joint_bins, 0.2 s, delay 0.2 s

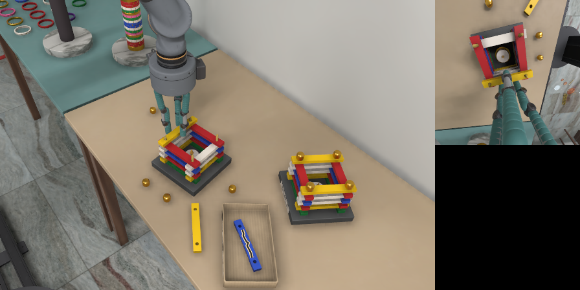R joints -19 29 61 89 -9 34 30, 618 -21 106, 1 0 -100, -75 -66 0, 27. Torso joints 863. Camera 256 -592 760, 45 51 -73, 78 -63 4

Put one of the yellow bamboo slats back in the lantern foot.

128 128 128 128 128 128 128 87 128
